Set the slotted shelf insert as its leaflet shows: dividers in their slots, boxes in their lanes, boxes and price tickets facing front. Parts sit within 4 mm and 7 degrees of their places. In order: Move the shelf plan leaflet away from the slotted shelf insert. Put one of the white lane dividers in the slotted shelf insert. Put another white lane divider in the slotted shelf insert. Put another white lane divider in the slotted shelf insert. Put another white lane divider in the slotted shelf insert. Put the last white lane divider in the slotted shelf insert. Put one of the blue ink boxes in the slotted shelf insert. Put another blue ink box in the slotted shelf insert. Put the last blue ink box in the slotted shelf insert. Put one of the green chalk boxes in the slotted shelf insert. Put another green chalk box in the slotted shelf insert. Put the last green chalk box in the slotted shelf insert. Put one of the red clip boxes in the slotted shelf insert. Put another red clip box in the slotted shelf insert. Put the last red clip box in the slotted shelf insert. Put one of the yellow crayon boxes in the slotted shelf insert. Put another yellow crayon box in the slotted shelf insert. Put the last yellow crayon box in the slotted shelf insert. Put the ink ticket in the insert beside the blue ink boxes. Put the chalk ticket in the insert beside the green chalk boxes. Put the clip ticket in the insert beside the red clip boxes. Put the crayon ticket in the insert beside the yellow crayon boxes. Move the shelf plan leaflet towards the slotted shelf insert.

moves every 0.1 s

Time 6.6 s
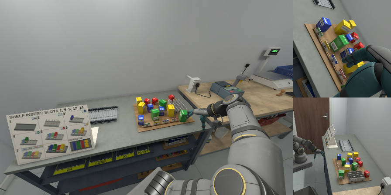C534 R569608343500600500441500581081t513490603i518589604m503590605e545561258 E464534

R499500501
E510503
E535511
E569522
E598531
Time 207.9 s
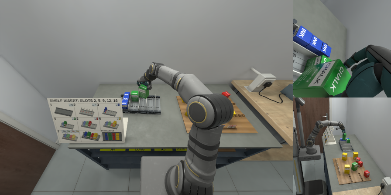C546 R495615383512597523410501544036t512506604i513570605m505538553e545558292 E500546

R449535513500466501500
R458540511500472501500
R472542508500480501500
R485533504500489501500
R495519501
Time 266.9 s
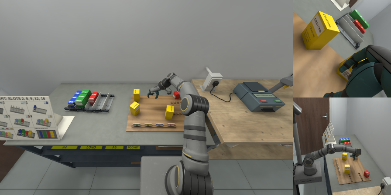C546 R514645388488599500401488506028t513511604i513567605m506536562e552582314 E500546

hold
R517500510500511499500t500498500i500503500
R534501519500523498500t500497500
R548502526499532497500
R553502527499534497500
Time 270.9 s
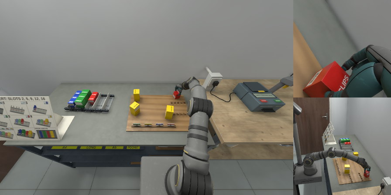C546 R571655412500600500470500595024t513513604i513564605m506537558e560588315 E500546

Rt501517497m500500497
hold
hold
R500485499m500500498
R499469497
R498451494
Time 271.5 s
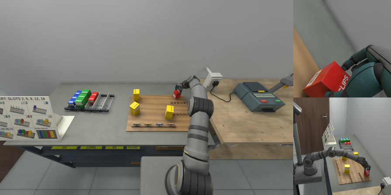C546 R571651411500600500470500595024t513513604i513564605m506537554e559586314 E500546

R498441492m500501499
R498437491
R498442491
R498461494
hold
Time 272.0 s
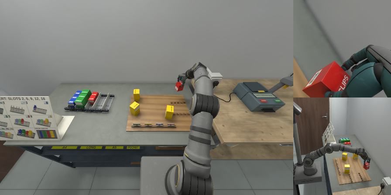C546 R570627408500600501470499595025t513513604i513564605m506538553e557576309 E500546

hold
hold
hold
hold
B500504500
B499512500
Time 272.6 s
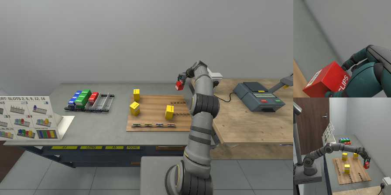C546 R569625408500600500470500595025t513513604i513564605m506538553e556576309 E500546

B499522500
R498499499 B498532499
B498540499
B497547499
B497553499
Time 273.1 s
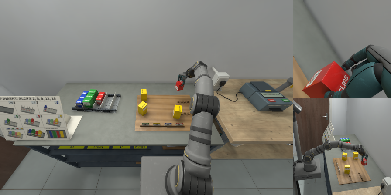C546 R570625408500600500470500595025t513513604i513564605m506538553e557576309 E500546

B497559499
R499499500 B497565499
B496568499
B496570498
B496571498
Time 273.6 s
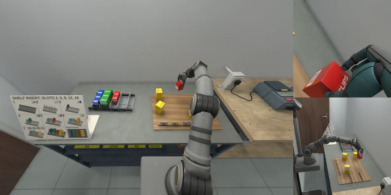C546 R570625408500600500470500595025t513513604i513564605m506538553e557576309 E500546

B496571499
B496570499
B496567499
B496563499
B497558499
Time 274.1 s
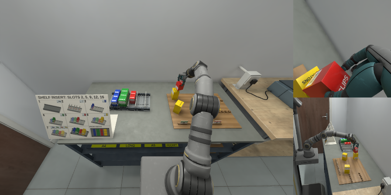C546 R570625408500600500470500595025t513513604i513564605m506538553e557576309 E500546

B497552499
B498544499
B498536499
B498528499
B499520499
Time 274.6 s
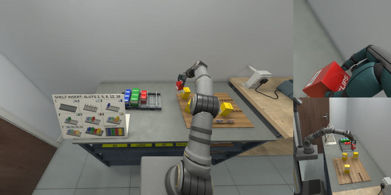C546 R570625408500600500470500595025t513513604i513564605m506538553e558576309 E500546

B500510500
hold
hold
hold
hold
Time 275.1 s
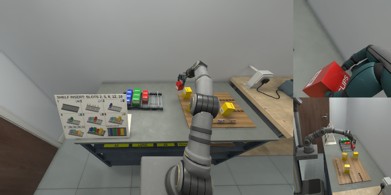C546 R570625408500600500470500595025t513513604i513564605m506538553e557576309 E500546

B502500500
Rt503518497 B510499502
B522498505
B528498506
B523498505
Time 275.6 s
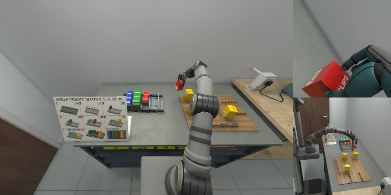C546 R570625408500600500470500595025t514514604i513564605m506538553e557576309 E500546

hold
Rt500517497
hold
hold
hold
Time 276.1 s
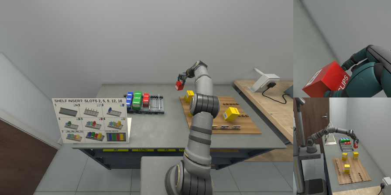C546 R570625408500600500470500595025t514514604i513564605m506538553e557576309 E500546

hold
hold
R482491491500502500500
R463483481500504500500
R445475473500506500500
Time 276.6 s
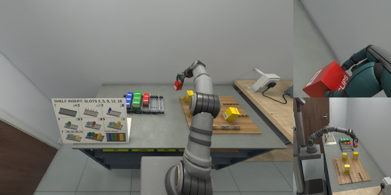C546 R564623405500600500472500596025t514514604i513564605m506538553e553570305 E500546

R440473469500507500500
R438472469500508500500
R438472468499508500500
R439472468499507500500
R442475470499508500500
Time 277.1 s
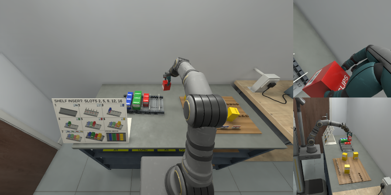C546 R536610391500600500483500599025t514514604i513564605m506538553e540556288 E500546

R455490477500517500500
R469507485500526500500
R479520491500532501500
R483523493500534501500
R483524493500535500500
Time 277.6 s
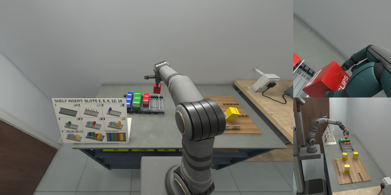C546 R521613383500600500521500598025t514514604i513564605m506538553e533553281 E500546

R483524493500536500500
R483523493500536500500
R483523493500535500500
R483523492500535500500
R483524492500535500500
